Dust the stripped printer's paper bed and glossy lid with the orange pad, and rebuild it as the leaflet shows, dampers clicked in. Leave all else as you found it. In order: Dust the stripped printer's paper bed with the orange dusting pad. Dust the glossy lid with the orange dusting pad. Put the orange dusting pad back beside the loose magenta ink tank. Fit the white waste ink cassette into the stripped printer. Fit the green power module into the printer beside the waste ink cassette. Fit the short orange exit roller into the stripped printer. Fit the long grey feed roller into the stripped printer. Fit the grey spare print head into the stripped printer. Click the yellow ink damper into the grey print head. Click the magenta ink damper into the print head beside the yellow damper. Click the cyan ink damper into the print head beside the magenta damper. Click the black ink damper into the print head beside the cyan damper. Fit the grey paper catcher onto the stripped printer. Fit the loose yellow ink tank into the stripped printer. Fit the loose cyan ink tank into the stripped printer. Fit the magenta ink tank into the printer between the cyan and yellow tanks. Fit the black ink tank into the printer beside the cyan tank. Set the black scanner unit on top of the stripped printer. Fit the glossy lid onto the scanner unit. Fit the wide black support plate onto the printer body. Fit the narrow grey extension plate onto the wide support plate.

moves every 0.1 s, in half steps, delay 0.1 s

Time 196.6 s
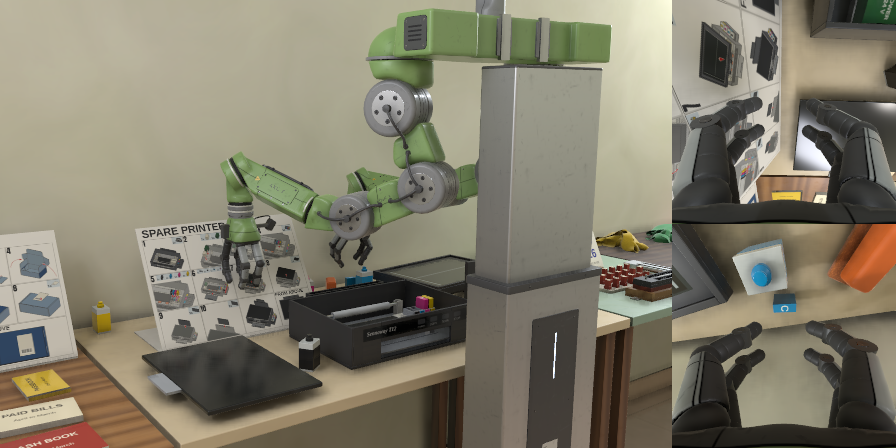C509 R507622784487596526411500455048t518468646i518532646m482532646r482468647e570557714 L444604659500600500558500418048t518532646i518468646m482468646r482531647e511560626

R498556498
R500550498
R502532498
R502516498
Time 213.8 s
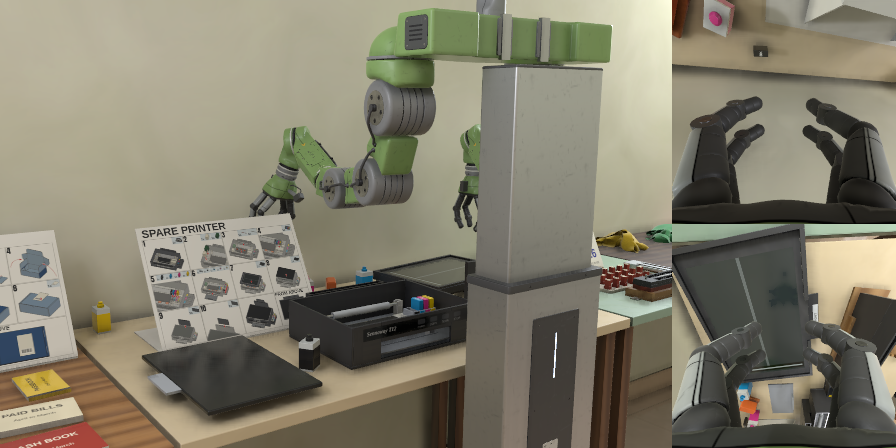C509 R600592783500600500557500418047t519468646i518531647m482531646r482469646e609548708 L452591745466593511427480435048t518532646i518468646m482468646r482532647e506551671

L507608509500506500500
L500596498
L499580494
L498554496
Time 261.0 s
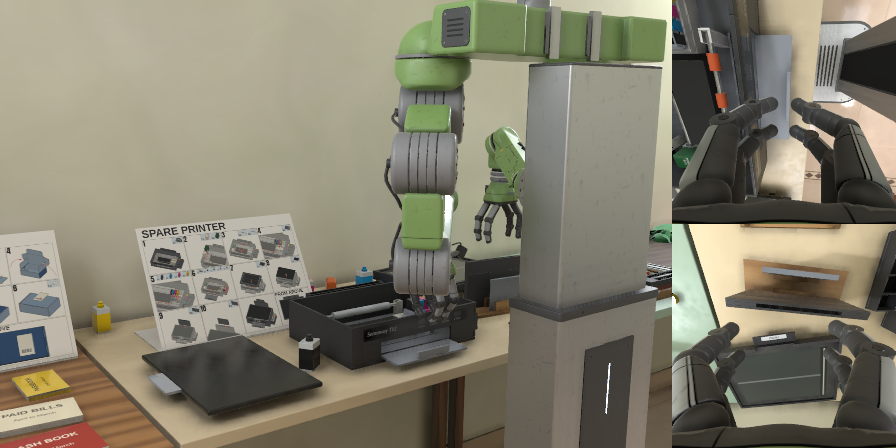C509 R610592742500600500418500442099t519442646i518558646m482557647r482443646e619551668 L552612625503599513556509418014t518515646i518485646m482485646r482515646e537568543

L500490498m500499500
hold
hold
hold
R500494498 L500494498
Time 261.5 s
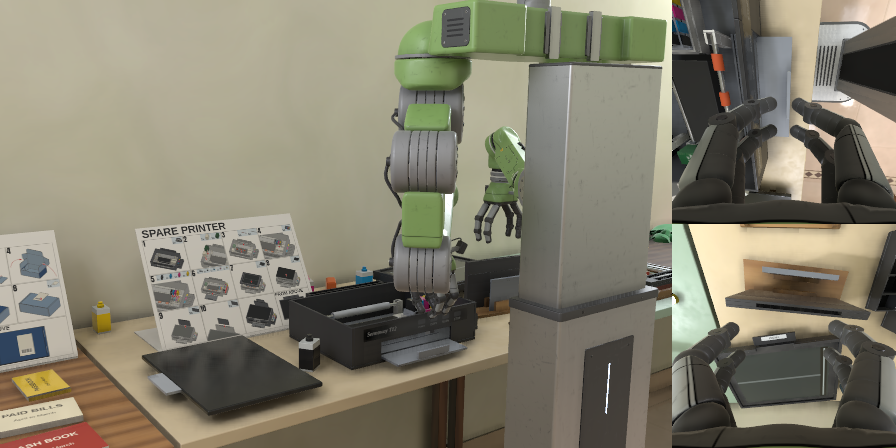C509 R610592742500600500418500442099t519442646i518558646m482557647r482443646e619551668 L552610625502599513556509418016t518516646i518484646m482484646r482516646e537567543

R500482498e500484500 L500482498e500484500
R500468498e500470500 L500470498e500470500
R500466498e500466500 L500468498e500466500
R500478498e500478500 L500480498e500478500
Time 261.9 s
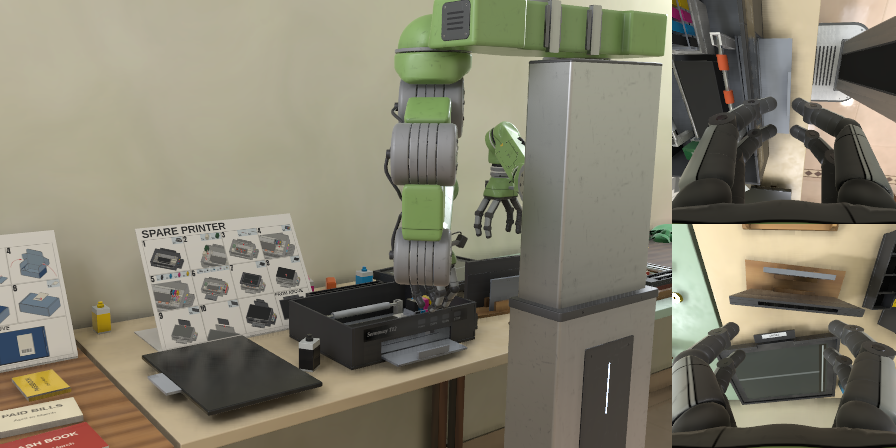C509 R610588742500600500418500442099t519442646i518558646m482557647r482443646e619548668 L552606625502599513556509418016t518516646i518484646m482484646r482516646e537564544

hold
R500498498
hold
hold
B500501500
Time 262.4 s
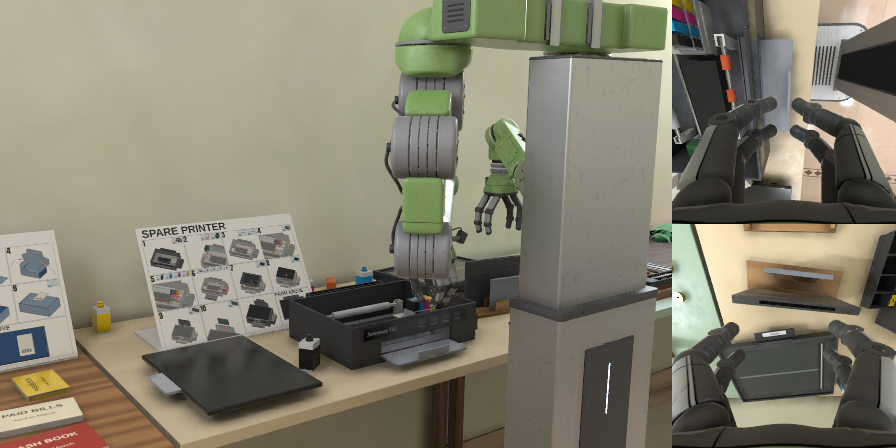C509 R610587742500600500418500442099t519442646i518558646m482557647r482443646e619545668 L552605625502599513556509418016t518516646i518484646m482484646r482516646e537561543

B503506500
B508515500
B514525500
B520535500
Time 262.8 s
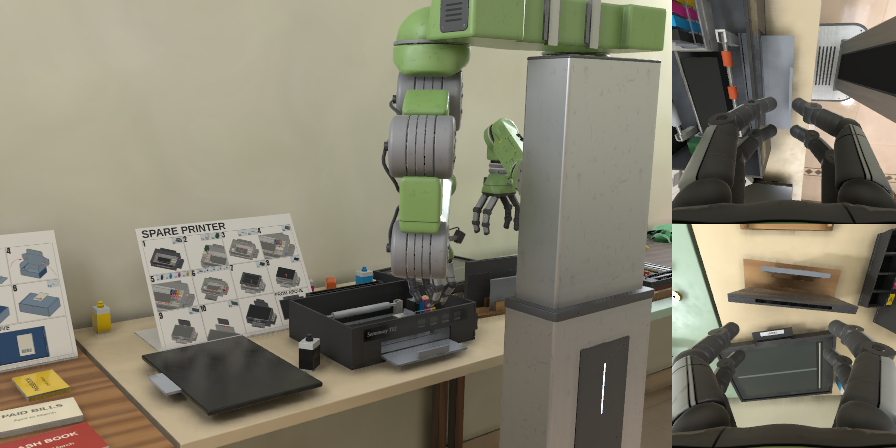C509 R608587741499600500418499442099t519442646i518558646m482557647r482443646e617545668 L549604625502599513556509418016t518516646i518484646m482484646r482516646e535561543

B525544500
B528551499
B531556499
B533560499
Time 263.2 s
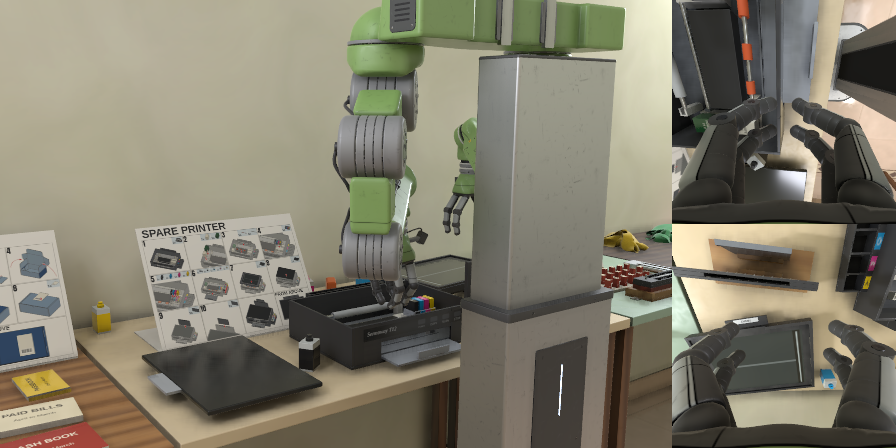C509 R582587739500600500418500442099t519442646i518558646m482557647r482443646e591545665 L523605622502599513556509418016t518516646i518484646m482484646r482516646e509561540

B534562500
B534561500
B534560500
B532556500
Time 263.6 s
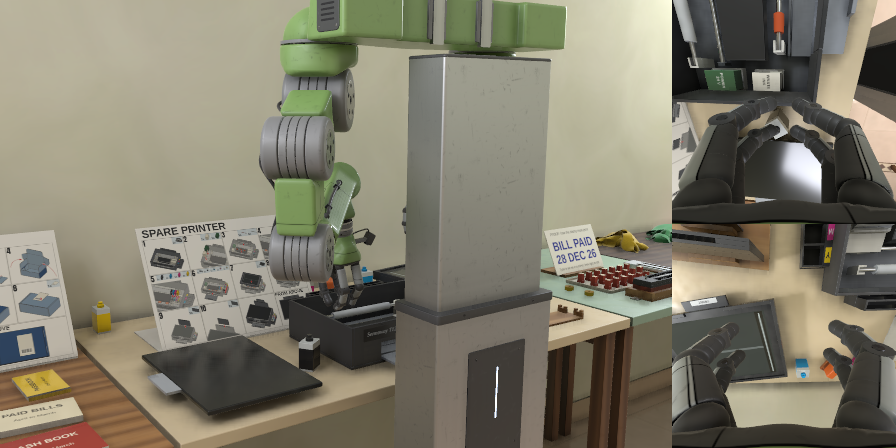C509 R557587736500600500418500442099t519442646i518558646m482557647r482443646e569545663 L498605619502599513556509418016t518516646i518484646m482484646r482516646e487561538

B528551500
B524544499
B520536499
B515527500
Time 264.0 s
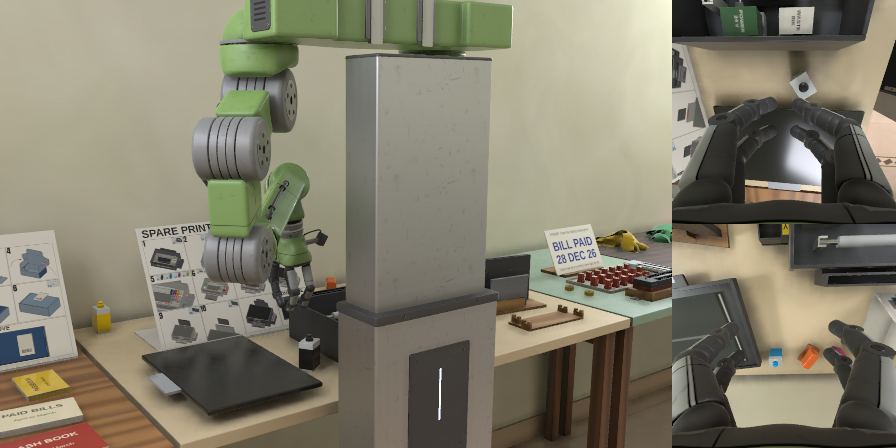C509 R532586733500600500418500443099t519442646i518558646m482557647r482443646e541545659 L473605616503599513556509417016t518516646i518484646m482484646r482516646e459561535

B509517500
hold
hold
hold
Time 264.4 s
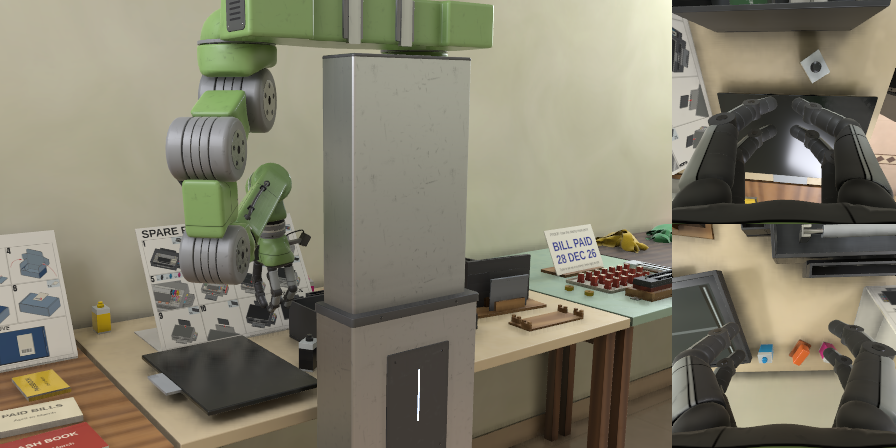C509 R527586733500600500418500443099t519442646i518558646m482557647r482443646e537545659 L468605616503599513556509417016t518516646i518484646m482484646r482516646e454561534

hold
hold
hold
hold
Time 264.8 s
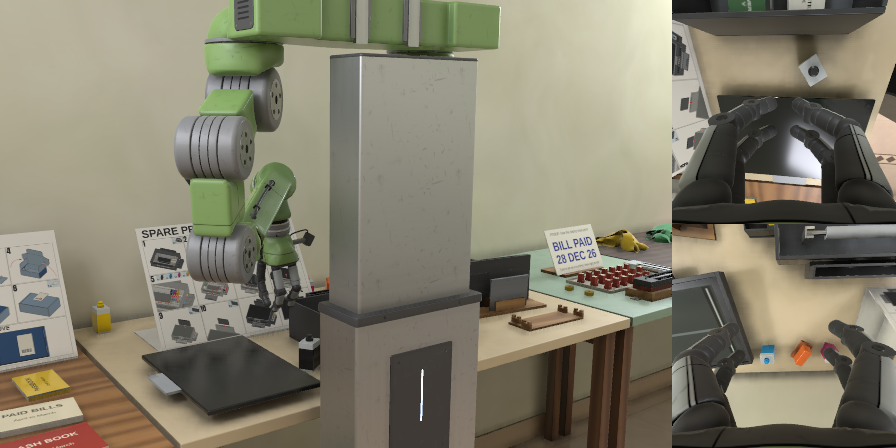C509 R528587733500600500418500443099t519442646i518558646m482557647r482443646e537545659 L469605616502599513556509417016t518516646i518484646m482484646r482516646e454561535

hold
hold
hold
L502486498t500504500i500496500m500496500r500504500
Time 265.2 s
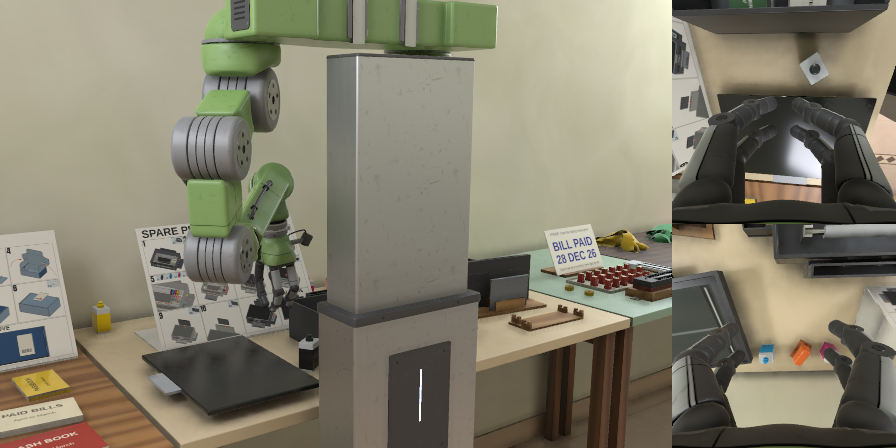C509 R528587733500600500418500443099t519442646i518558646m482557647r482443646e537545659 L469605616502599513556509417016t518516646i518484646m482484646r482516646e454561535

L498472502t500510500i500490500m500490500r500510500e503504512
L493456513500506502500t500514500i500485500m500485500r500515500e511510531
L485450529500512504500t500512500r500513500e518510550
L473464554499522506500
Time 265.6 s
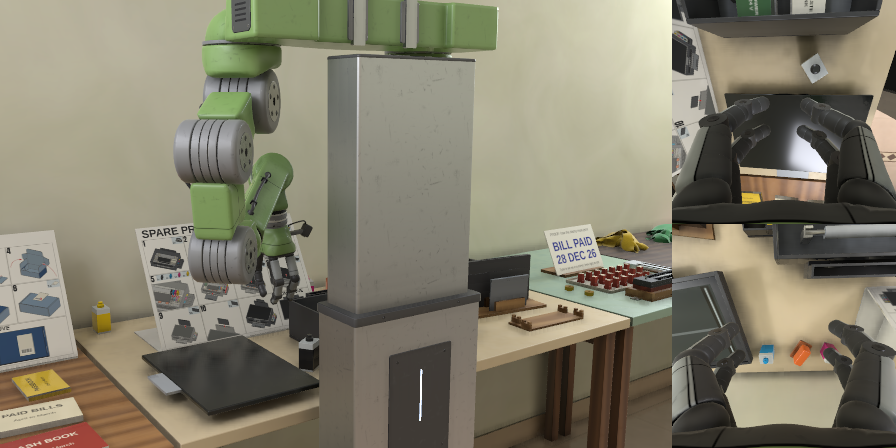C509 R528586733500600500418500443099t519442646i518558646m482557647r482443646e537545659 L467597619502599513552510415042t518530646i518471647m482471646r482529646e456562540

L461490575497530508500
L452506584497536510500
L448508586497538510500i500499500m500499500e510508591
L437504573497540510500
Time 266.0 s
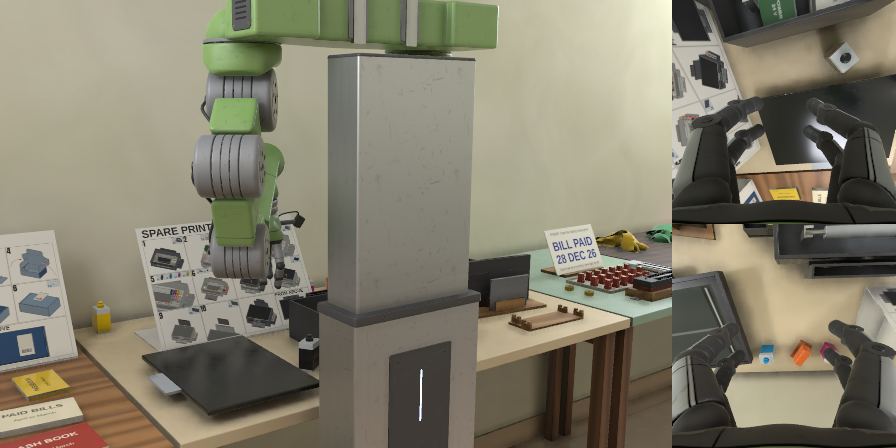C509 R528587733500600500418500443099t519442646i518558646m482557647r482443646e537545659 L458597635499599510530510405048t518532646i518468647m482468646r482532646e460565558

L425498555497540508500
L412490536497540508500
L404482521497538508500
L395476508497538508500
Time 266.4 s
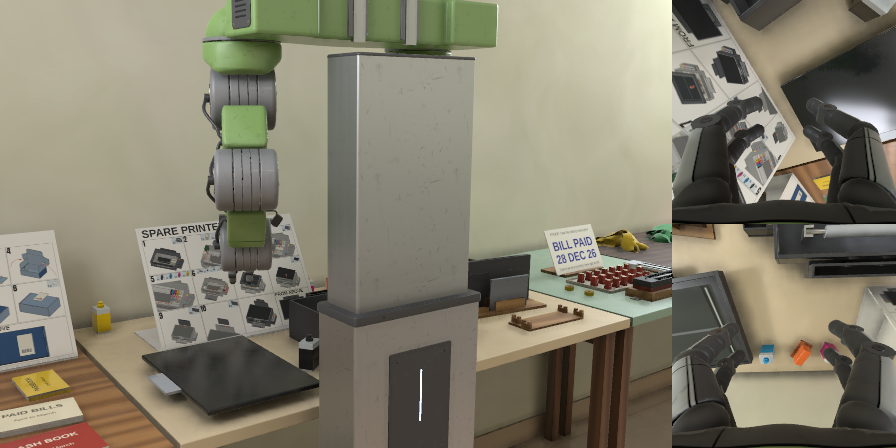C509 R528587733500600500418500443099t519442646i518558646m482557647r482443646e537545659 L444596644497600508506508401048t518532646i518468647m482468646r482532646e460565568

L390472500497538508500
L392470492495536506500
L399470489495532506500
L417474486496526504500
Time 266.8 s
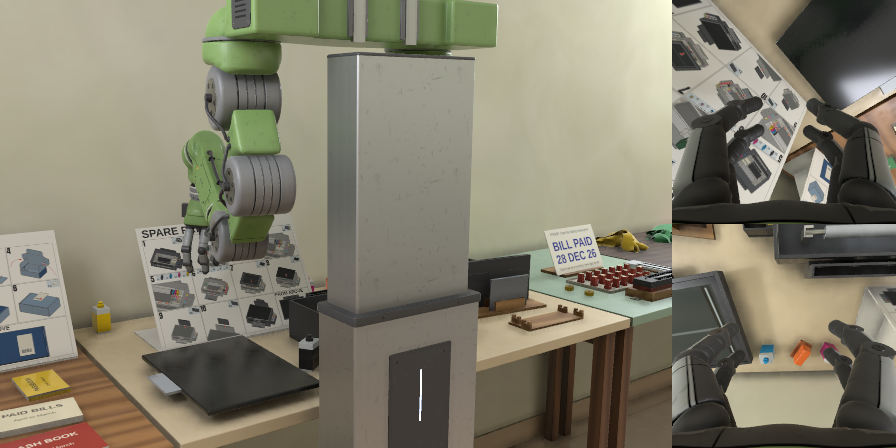C509 R528587733500600500418500443099t519442646i518558646m482557647r482443646e537545659 L419589644495600506477505403048t518532646i518468647m482468646r482532646e454560578

L439478486498520504500
L461486488500512504500
L473490491500508502500
L467488491498510502500
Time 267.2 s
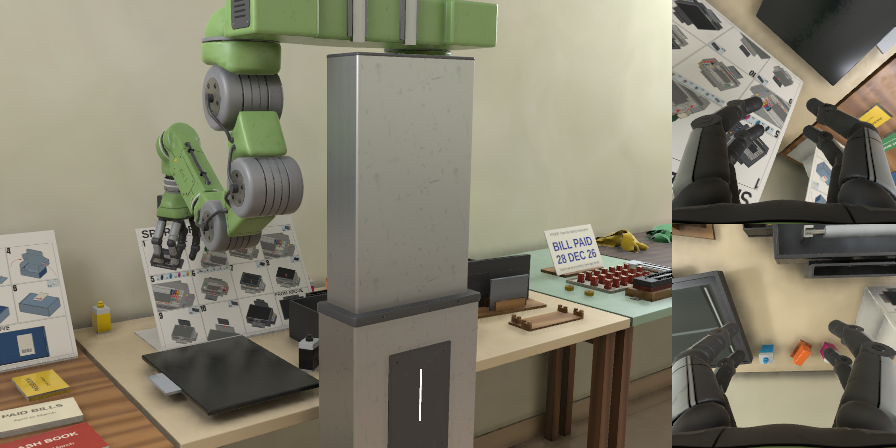C509 R528587733500600500418500443099t519442646i518558646m482557647r482443646e537545659 L410586642495600505467503406048t518532646i518468647m482468646r482532646e451557581

L449482489498514502500
L423476489498522504500
L403472489498528504500
L392470494496532504500
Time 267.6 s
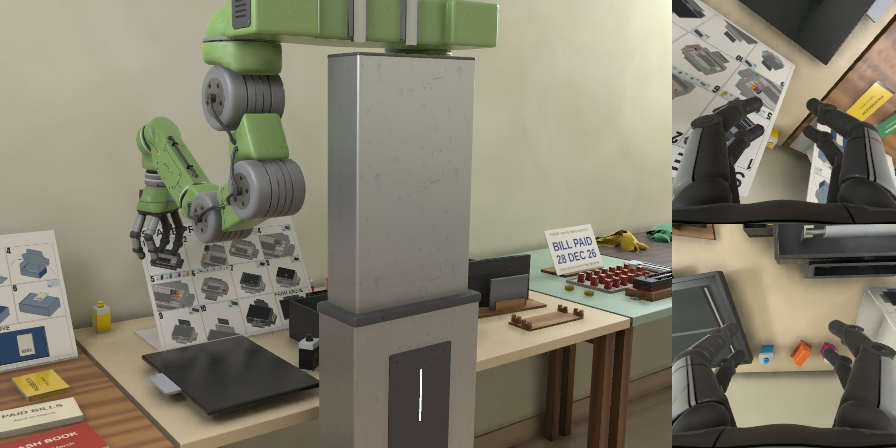C509 R528587733500600500418500443099t519442646i518558646m482557647r482443646e537545659 L395582641494600504453501412048t518532646i518468647m482468646r482532646e444553585

L387472502496534504500
L388476516498534504500
L395484532500534504500
L408494558500530502500
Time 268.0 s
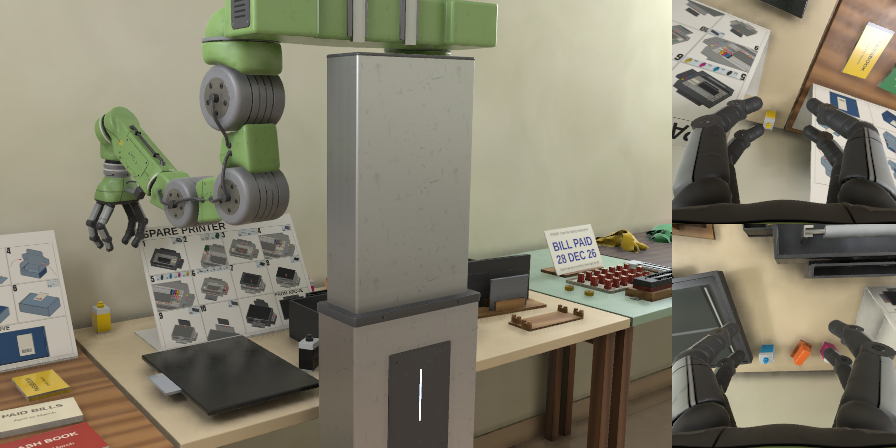C509 R528587733500600500418500443099t519442646i518558646m482557647r482443646e537545659 L375578643494600503436499423048t518532646i518468647m482468646r482532646e433548592

L424504579502524502500
L443514595504520502500
L457522600506516505500
L467540595506512505500
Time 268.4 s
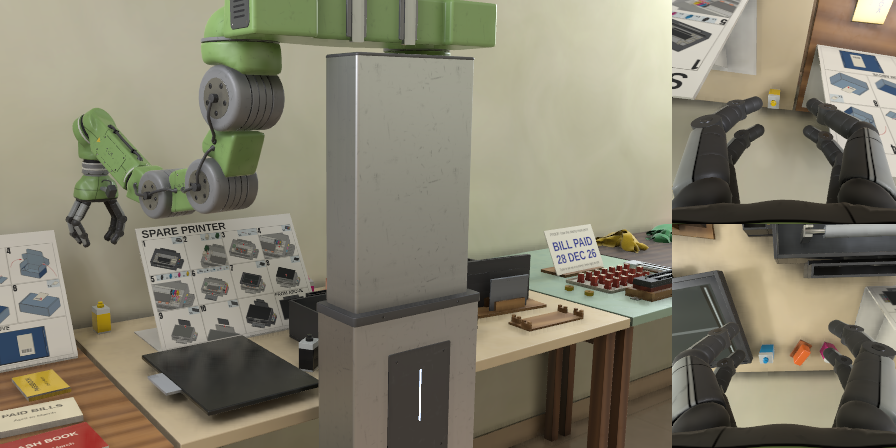C509 R528587733500600500418500443099t519442646i518558646m482557647r482443646e537545659 L359580662495600505423499436048t518532646i518468647m482468646r482532646e415545609

L475560580506510503500
L485586553506506503500
L494602526
L501602508504502502500
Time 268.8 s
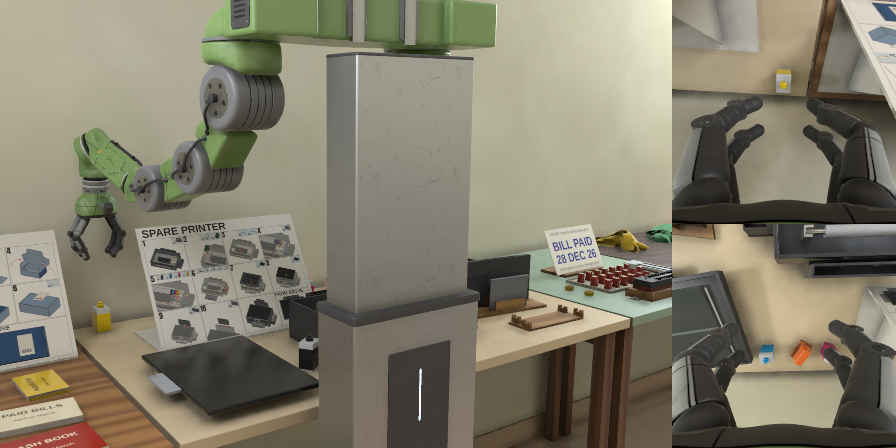C509 R528587733500600500418500443099t519442646i518558646m482557647r482443646e537545659 L355596674495600507420500440048t518532646i518468647m482468646r482532646e412546615

L504586502
L504560500502500502500
L504538498
L502518498
